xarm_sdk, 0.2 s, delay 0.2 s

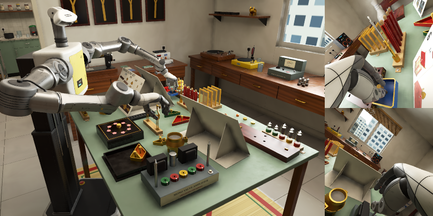R 575 -347 312, 38 18 -91, 82 38 42, 27, tips 15 29 134, 25 72 136, 6 72 135, -11 73 131. L 659 595 87, 6 -1 -100, -93 36 -6, 6, tips 17 -40 134, 25 -59 135, 6 -64 135, -11 -56 131. Base. Camera 602 -1329 784, -1 91 -41, 100 1 -2
right.set_servo_cartesian([575.1, -346.6, 311.6, 155.0, -0.2, 115.2])
right.set_gripper_position(221)
right.move_thumb(14.9, 28.7, 134.4)
right.move_index(25.2, 71.7, 135.7)
right.move_middle(6.3, 72.0, 135.2)
right.move_ring(-11.2, 72.7, 131.5)
left.set_servo_cartesian([659.1, 595.0, 87.3, -176.7, 0.7, -111.0])
left.set_gripper_position(48)
left.move_thumb(16.7, -39.6, 134.2)
left.move_index(25.2, -59.1, 135.4)
left.move_middle(6.5, -64.2, 135.2)
left.move_ring(-11.0, -56.0, 131.4)
base.move(0.0, 0.0, 0.0)

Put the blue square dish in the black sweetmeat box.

right.set_servo_cartesian([575.2, -346.7, 311.6, 155.0, -0.2, 115.2])
right.move_thumb(15.4, 28.6, 134.4)
right.move_middle(6.2, 72.1, 135.2)
right.move_ring(-11.2, 72.7, 131.4)
left.set_servo_cartesian([647.3, 557.7, 170.2, -177.2, 0.2, -115.0])
left.set_gripper_position(0)
left.move_thumb(17.8, -49.7, 130.2)
left.move_index(24.2, -53.0, 133.4)
left.move_middle(6.5, -59.2, 133.1)
left.move_ring(-11.0, -55.9, 131.4)
base.move(-0.1, 0.1, 0.0)
